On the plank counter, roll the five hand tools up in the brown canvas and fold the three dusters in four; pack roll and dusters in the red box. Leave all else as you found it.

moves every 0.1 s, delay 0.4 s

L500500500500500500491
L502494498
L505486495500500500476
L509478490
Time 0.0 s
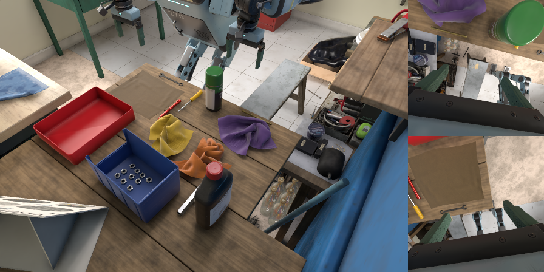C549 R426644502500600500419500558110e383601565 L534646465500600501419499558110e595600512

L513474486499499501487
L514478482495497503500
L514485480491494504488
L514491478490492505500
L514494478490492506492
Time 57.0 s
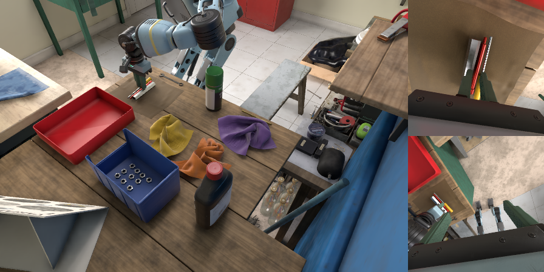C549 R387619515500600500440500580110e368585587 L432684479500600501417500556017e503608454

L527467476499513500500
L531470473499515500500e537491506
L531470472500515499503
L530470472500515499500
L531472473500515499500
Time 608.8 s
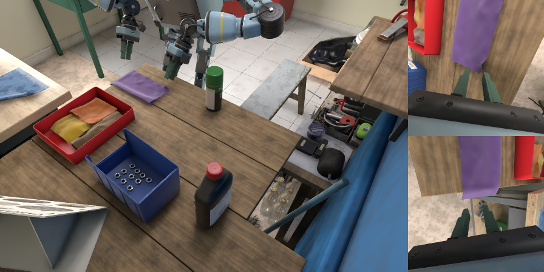C549 R408677520481582446467443425027e355590547 L461677484456579458547561564027e560621494

R488498499507486500500e478503526 L503488502503500498503
R489498498506487500500e483501522 L503487501503500498500
R490499498503487499504e484504522 L503487501503500497500
R492500498498487499500e481512524 L502486500503500497500
R493502498494487498500e480521527 L502487501504500497504
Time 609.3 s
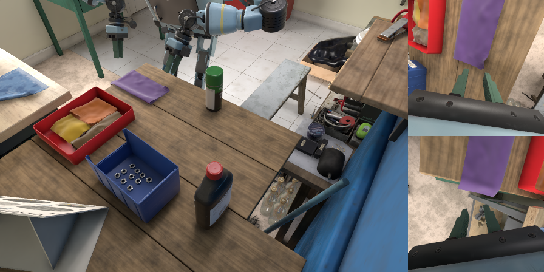C549 R401674519494589455488455412031e341586562 L463669484459583462550555567035e561614493

R493502497491487497500 L502487501504500497500
R494502497491487497504 L502488501503500496500
R495502498491487497500e487516528 L502487500503500496500
R495504499491488497500e487519529 L503488500503499496505
R494505499491488497500e488516529 L502487500503499497500
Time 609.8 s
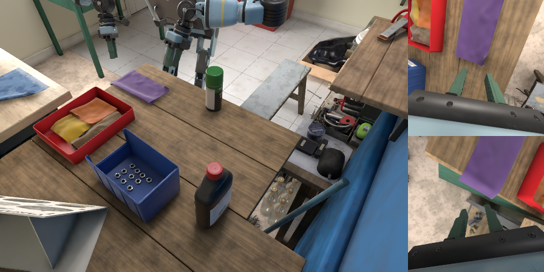C549 R396674518507589454508454412035e332591574 L464663485464587467552548570038e561609493

R495505499491487497503e491516527 L502488501504500497500
R496503498491488497500 L502486500503500497500
R496504498491488496500 L502488500503500496504
R497504498491487496500 L502488500503499496500
R497505499491487497504 L503488501503499496500
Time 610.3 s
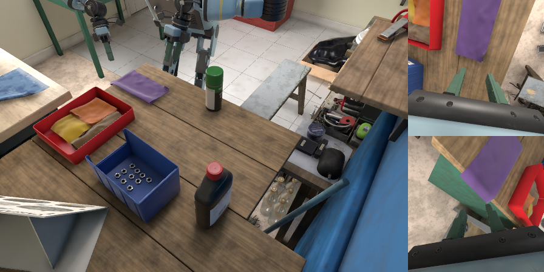C549 R393676517524579444525439425043e325600589 L465656485469591472555541573043e559604492

R498505499491488497500 L503487501503500497500
R499505498491488496500 L503487501503500497503
R500506497490490494500 L503487501503500497500
R501507496490493491500 L503487501502500497500
R502509497491494490500 L503487501501500497500
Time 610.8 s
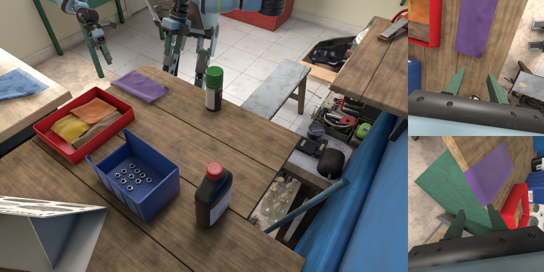C549 R392679516542567439536426443046e323604598 L467649485476594477557533576047e557599491

R503508496490494489503 L503486501501499497500
R505508495490494489500 L504486501502499498500e499488500
R505509495490494490503 L504487501502500498504
R506509495489494490500e505522491 L504487501501500497500
R506509496490494489500e506520489 L503487501501500497500
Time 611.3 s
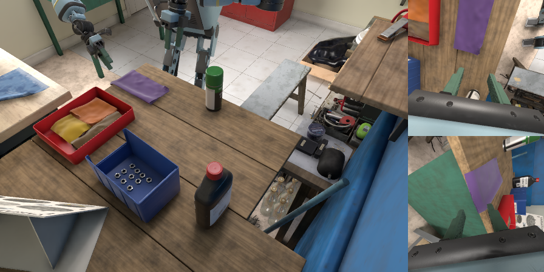C549 R392682515560549437533413463046e322611601 L468642486481596481558527577050e556596491

R505508496491494490500 L503488501501500498500
R504507496492495492500 L503490501501499498500
R504505497494497494500 L503492501501499498500
R503504498495498495500 L502494501
R501502499497498497500 L501497500
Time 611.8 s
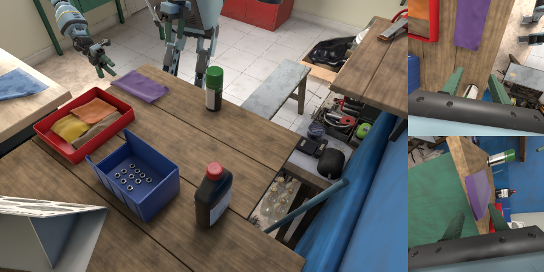C549 R395687512575524438517403484050e325623598 L470634487486598483559522578054e555590491

hold
R500500500
hold
hold
R501500499
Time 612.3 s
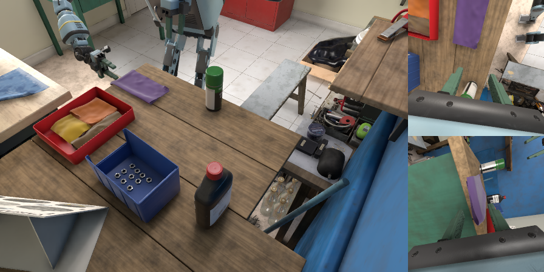C549 R397689511580511441509401494050e327630594 L471631487488598484559520578054e555589491

R502500498500500499500
R504500497499500498500
R505500496
R505499496498500498500
R504500497
R504501497499501498500
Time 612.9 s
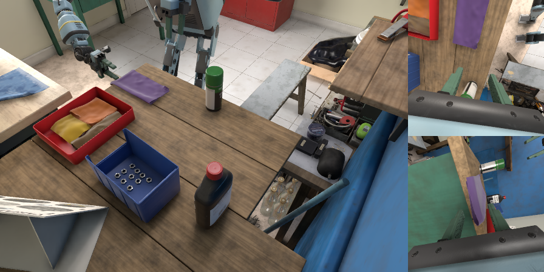C549 R397689511580511441508401493050e328631593 L471631487488598484559520578054e555588491

R504500496499501498500
R505500496499500498500
R505499497498500498500
R505499497
R504500497498500498500
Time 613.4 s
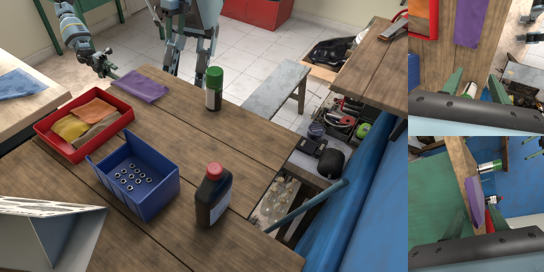C549 R400689509580506440505400496050e329634592 L471631487488598484559520578054e554588491

R504500496498500497500
R505500496498500497500
R505499496498500497500
R505500497498500497500
R504500497498500497500
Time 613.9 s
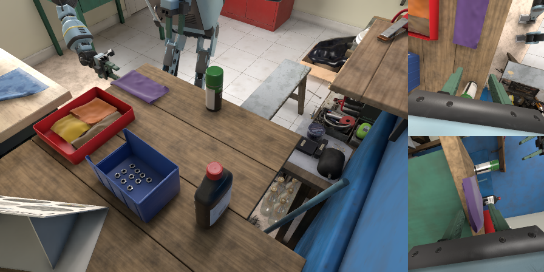C549 R402689507580502440502400499050e331636590 L471631487488598484559520578054e555588491

R504499497497500496500
R503497497
R502496499
R501494499
R500494500501500501497e497493499
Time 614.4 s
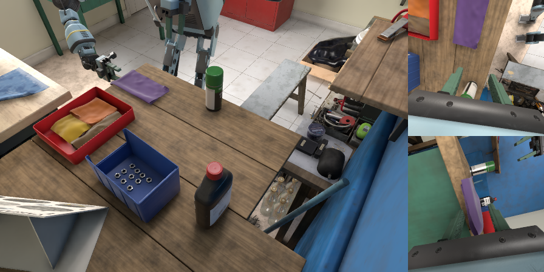C549 R405689505580495440496400503050e333640588 L471631487488598484559520578054e555589491

R500495500502500503500e495489500
R500496501503500505500
R500497501504500506497
R500497500505500506500
R501498499505500506497
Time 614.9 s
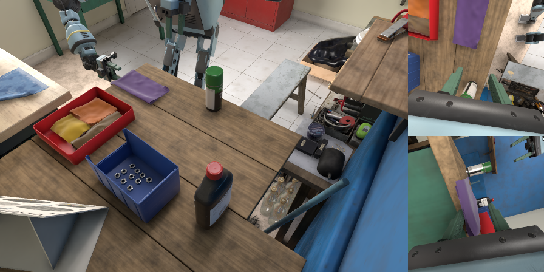C549 R406687504580493440494400504047e333640587 L471631487488598484559520578054e555588491

R501499499504500505500
R501499499503500504500
R501499499502500503500
R501500499501500502500
hold
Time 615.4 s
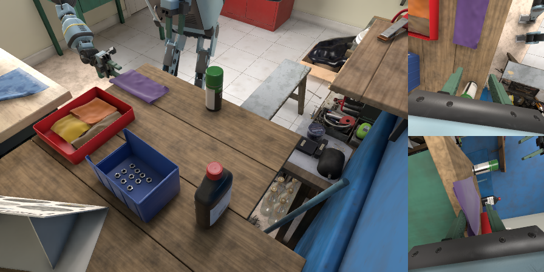C549 R406685504580505440504400496041e330634588 L471631487488598484559520578054e555588491

R500500500501500500497
hold
hold
hold
hold
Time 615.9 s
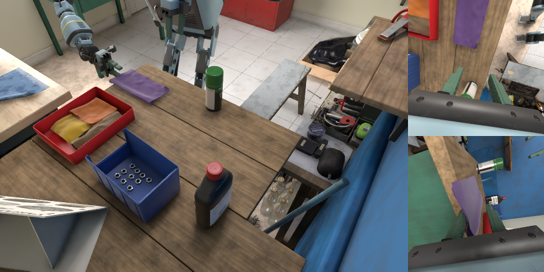C549 R406685504579511440509401493041e330632588 L471631487488598484559520578054e555588491

R501501501499499501495
R501502501499499501488
R500503500
R500503500500500500494
R500503500
R499503500500500501494
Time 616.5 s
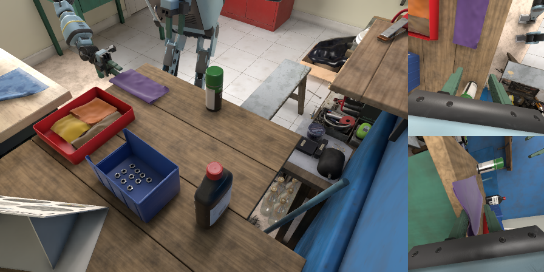C549 R406685504579512440509401493033e329631588 L471631487488598484559520578054e555588491

R499503500
R500502500501500500495
R500502500501500500500
R500503500500500501491
R500503500
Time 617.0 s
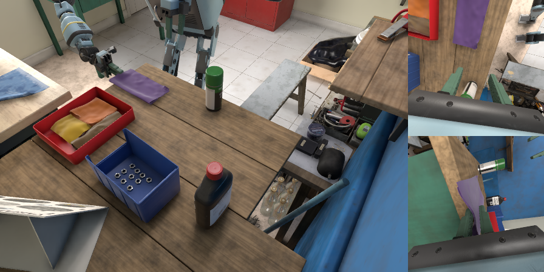C549 R406687504580512441510401493014e330632588 L471631487488598484559520578054e555588491

R500502500500500500500
R499501500
hold
hold
hold
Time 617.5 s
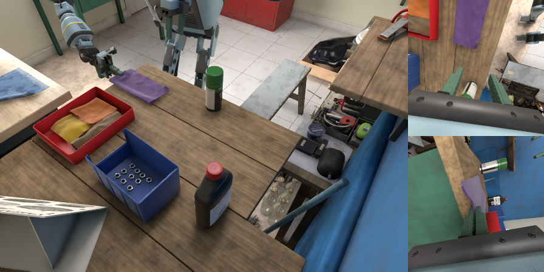C549 R406688504580513441511401493002e330633587 L471631487488598484559520578054e555588491

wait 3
R499497501501500502500
R497494503503500503500
R496491504504500505500
R495490504505500506500
R494490504505500507500
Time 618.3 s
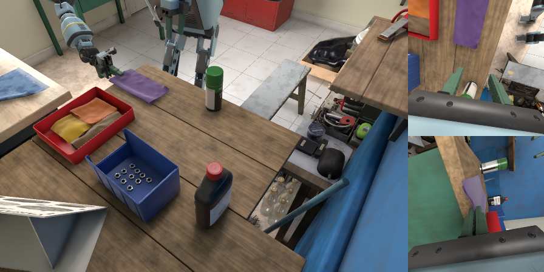C549 R406688504580513441511401493002e330633587 L471631487488598484559520578054e555588491

R494489504505500507500
R494489504506500507500
R494489505506500507500
R494489505506500507500
R494489505505500507500
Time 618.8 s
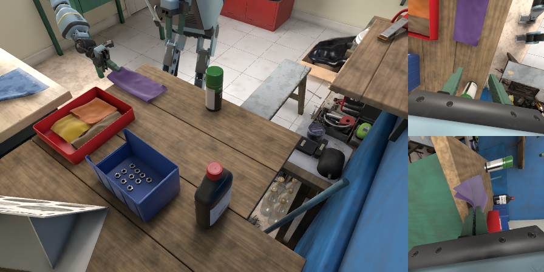C549 R403683506577526442521403485002e327624589 L471631487488598484559520578054e555588491

R494489505505500507500
R494489505506499508500
R494490505506499508500
R493490505506500508500
R494491505505500507500
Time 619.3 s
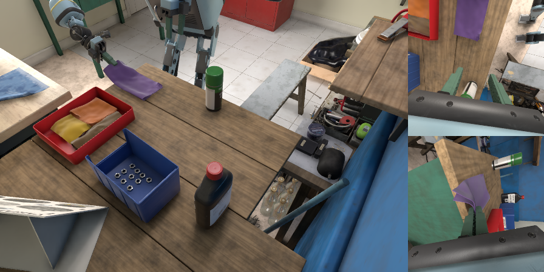C549 R400677509573541445533409475002e325610590 L471631487488598484559520578054e555588491

R495492504505500506500e505476497
R496494504505499505500e502486502
R495493504504500505500e500490506
R495492504504500505500e499491508
R495492504504500505500e501491505
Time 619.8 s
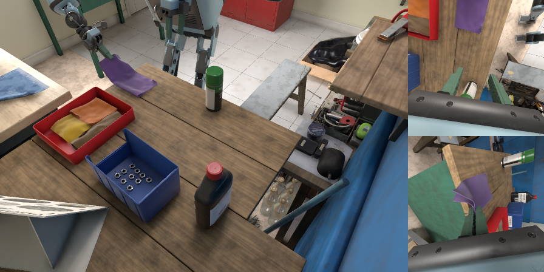C549 R396672511566556450545417467002e326592588 L471631487488598484559520578054e554588491

R493493505505500506500e501490506
R492490505506500507500e501488507
R493491505506500507500e501489506
R494492504504500507500e502491504
R495494503503500505500e501493504
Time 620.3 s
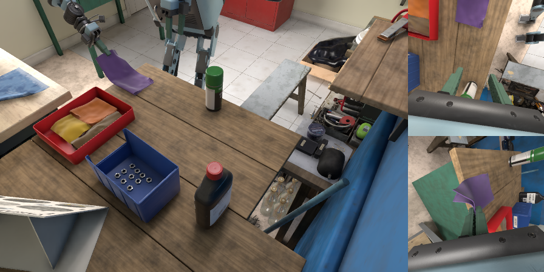C549 R394668514561565455552424461002e327586590 L471631487488598484559520578054e554589491

R497496502503501503500e501495502
R498498501e501497500
hold
hold
hold
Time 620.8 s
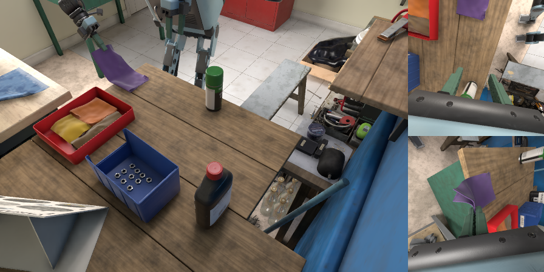C549 R391663516554574460560433456002e327581593 L471631487488598484559520578054e555589491

hold
R503499498501500503500
R505498496503500505500e509485486
R507497495505500507500e513482481
R508497494506500508500e515481478
R509496493506500509500e517482476
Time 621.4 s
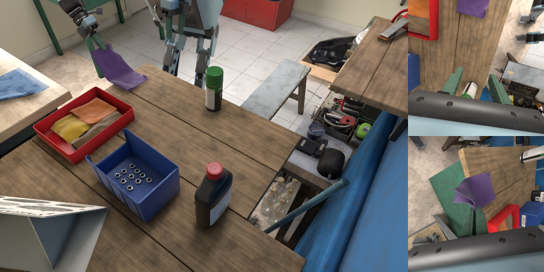C549 R390663516553575461560434455002e327581594 L471631487488598484559520578054e555588491

R509497494506500509500e516486478
R509497494506500509500e516488479
R509496493507500509500e514492480
R509496493507500508500e513496480
R509497493506500508500e512498481
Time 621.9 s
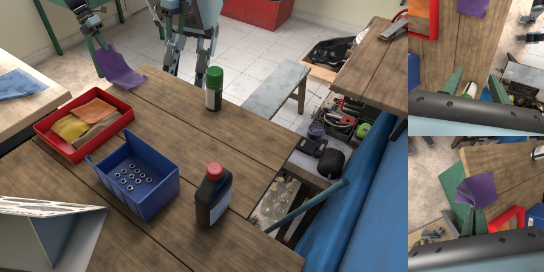C549 R394661513543584467567446450002e334572584 L471631487488598484559520578054e554588491

R509498494506499508500e513499481
R509500494506500509500e513503479
R510502493505500508500e513504479
R511504492505500507500e513507478
R510506492505500507500e513510478
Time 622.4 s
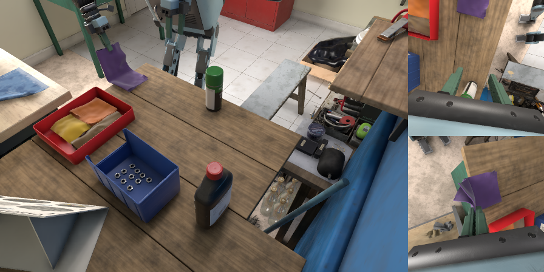C549 R399659509529593478575464444002e341568573 L471631487488598484559520578054e554588491

R510506492505500507500e512512479
R510507492505500507500e513512479
R510507492505500507500
R510506492505500507500
R511506493505500507500
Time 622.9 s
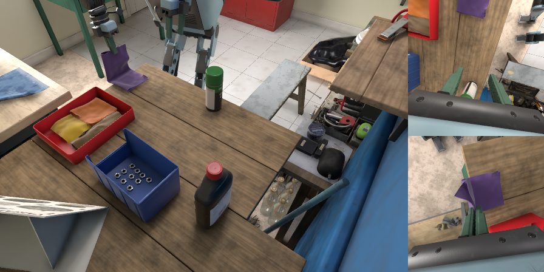C549 R404661506515598488579481442002e348571561 L471631487488598484559520578054e554589491

R511506493505500507500
R510506492505500506500
R509507492505500506500
R509508493505500507500
R508510494505500507500
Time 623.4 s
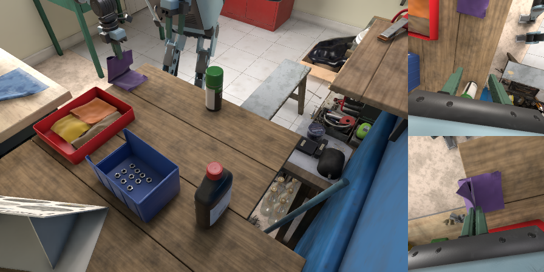C549 R410664501502600498580497441002e358574550 L471631487488598484559520578054e554588491

R507511494504500507500
R507512495504500507500
R506512496504500506500
R506512496504500506500
R506513495505500506500
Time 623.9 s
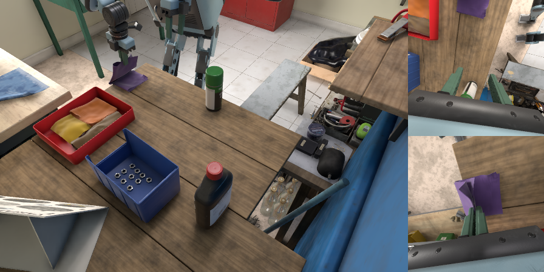C549 R415669497490599507580512441002e371578541 L471631487488598484559520578054e554588491

R506512495505500506500
R506512495504500506500
R506513496504500506500e519519492
R505513497504500506500e515525492
R503512497503500505500e510522495
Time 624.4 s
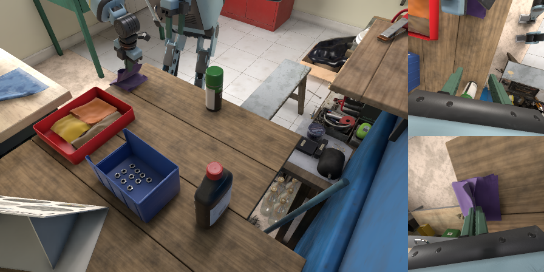C549 R418675495479597515578526443002e383584535 L471631487488598484559520578054e554588491

R501512499502500503500e507518496
R501509500501500502500e503513498
R500507500e501511498
R500503500501500501500
hold
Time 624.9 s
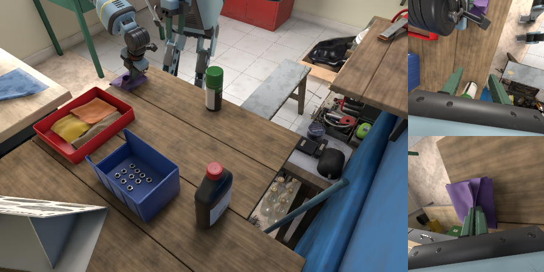C549 R421682493469592523574538445002e391595531 L471631487488598484559520578054e554589491

hold
hold
R499500501500500500510
R498499501500500500512
R497498501
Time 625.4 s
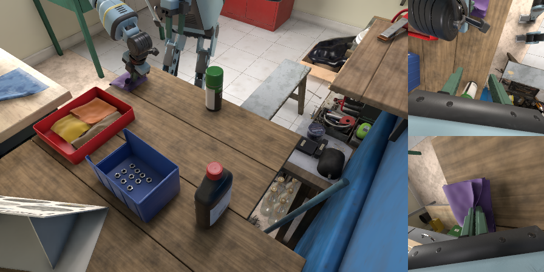C549 R421685493467591524573541446002e393599530 L471631487488598484559520578054e554589491

R498497501
R500495500
R501494499
R501496499
hold
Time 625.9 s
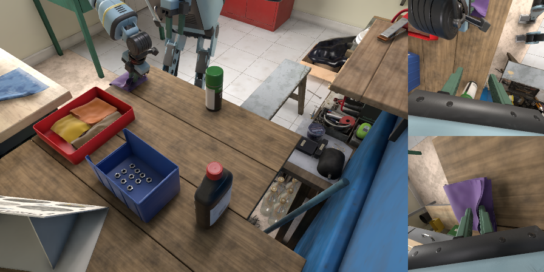C549 R420684493467591524573541446014e392599530 L471631487488598484559520578054e554589491

hold
R502497499499500499503
R504493497498500498508
R505489496497500496500
R505487496497500494503
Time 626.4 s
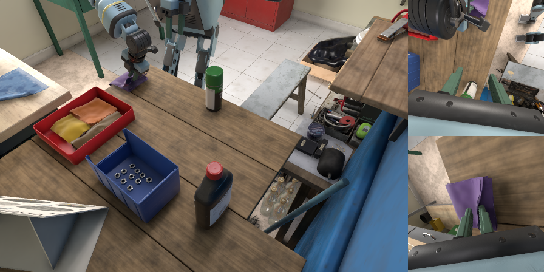C549 R420682493467591524573541446014e392597530 L471631487488598484559520578054e555589491

R502485498496500493500
R498485501494500492504
R497486503493501491500
R496486503494501491500
R496487503495500492500
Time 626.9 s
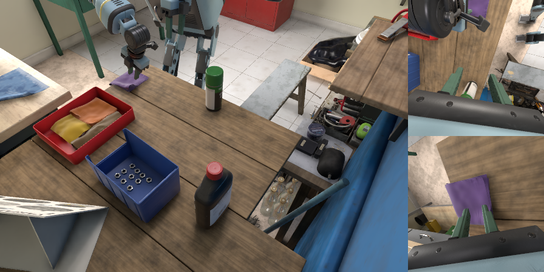C549 R422678491472594521575535444025e389594531 L471631487488598484559520578054e555589491

R496489502495500494503
R497493502496500495500
R498494501498500497500
R499497501499500498500
hold
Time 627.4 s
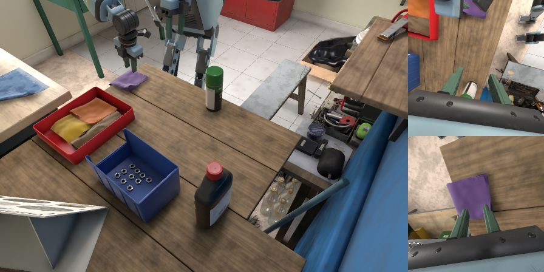C549 R421670492487599510579516441029e376587536 L471631487488598484559520578054e555589491

hold
hold
R496500503498500497500
R491500506495500493504
R486500508492500490500
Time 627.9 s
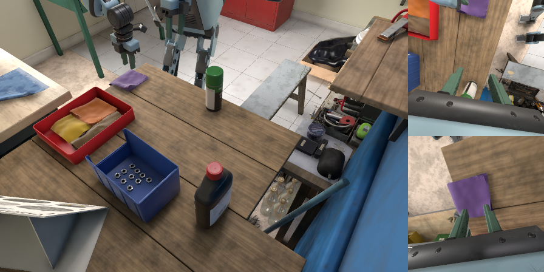C549 R420668493492600506580509440032e371585539 L471631487488598484559520578054e555589491

R484501510491500488505
R484501511491500487500
R484500512490500487500
R484499512490499487500
R483499512490499486504
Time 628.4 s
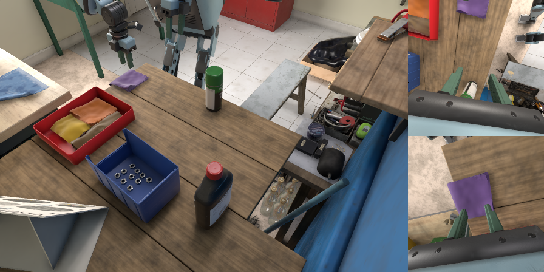C549 R416668495501600499580498440036e362585544 L471631487488598484559520578054e555589491

R484500511491500486500
R484501511491500487500e471515538
R485502511490500487500e473515541
R486504511490500486503e477518540
R488505509490500486500e481521538
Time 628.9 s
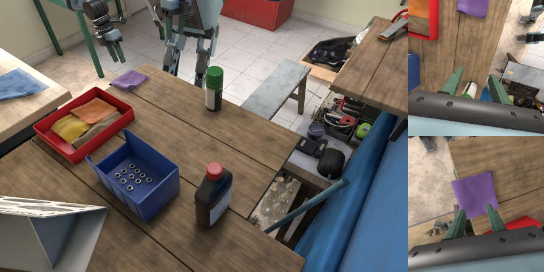C549 R408668502525595481576468444042e340590562 L471631487487598484559520578054e555589491

R489509508491500487500e485524534
R490507506490500487500e489524532
R491509507490499486503e491526532
R491511506490500486500
R492512506490500487500
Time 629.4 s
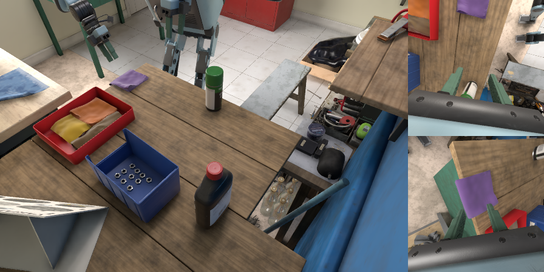C549 R400670508548580465564441452045e327599582 L471631487488598484559520578054e555589491

R492511506490500487500
R492512505490500487503
R494513504490499486500e505535520
R497513502489499486500
R502514499489500486500
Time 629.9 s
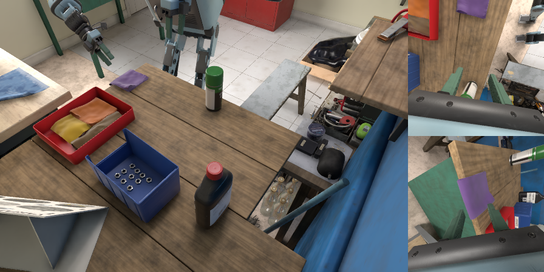C549 R395675511565559452547419465048e323613599 L471631487488598484559520578054e555589491

R505517497490501487500
R507518495491501488500
R507515495492500489500
R506511496493500492500
R504508497495501495500
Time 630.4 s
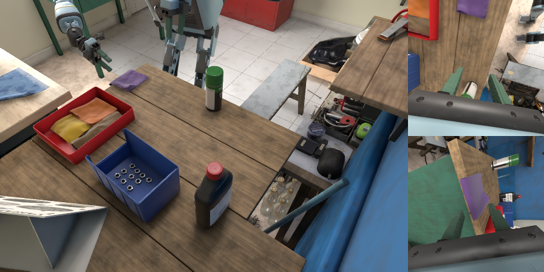C549 R393682512576532444525405481051e326633609 L471631487488598484559520578054e555589491

R502504498498501497500
hold
R500500500
hold
hold
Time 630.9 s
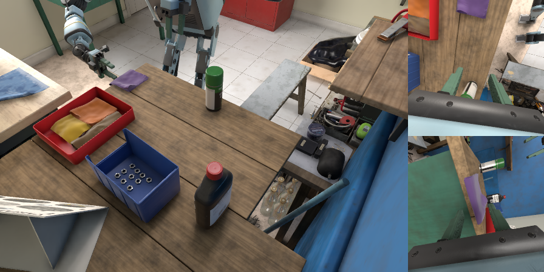C549 R396689510580511440509401494051e334649609 L471631487488598484559520578054e555589491

R502500499499499500500
R503499498499499499500
R504499497
R504499497499500499500
R505499496499500498500
R505500496499500498500
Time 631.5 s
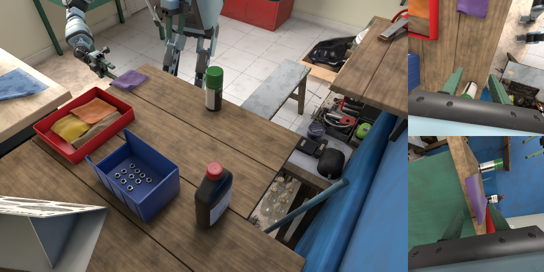C549 R396689510580509441507400495051e334650609 L471631487488598484559520578054e554589491

R505500497499500498500
R505499497499500499500
R505499497499500499500
R505499497498500498500
R505499497
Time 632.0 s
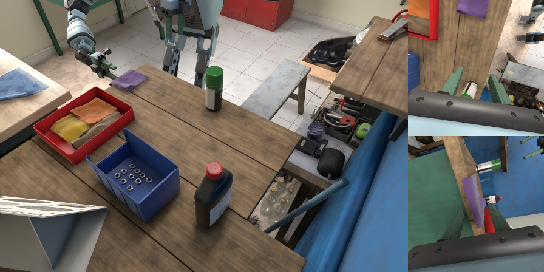C549 R399689508580506441504400497051e336652607 L471631487488598484559520578054e554589491

R505499497499500499500
R505499496499500498500
R505500496499500498500
R505500497498500498500
R504500497498500498500
